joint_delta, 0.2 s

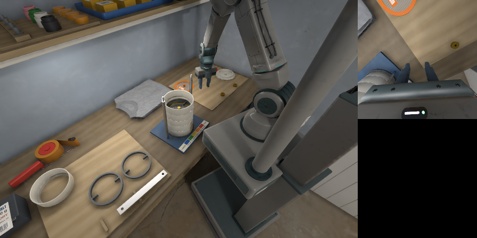R joints -17 31 -20 122 21 31 -10, 478 1 146, -1 0 -100, -15 -99 0, 38. Torso joints 595. Base. Camera -195 511 736, 62 -30 -73, -47 -88 -3

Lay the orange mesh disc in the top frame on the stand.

R539575539389478530426500
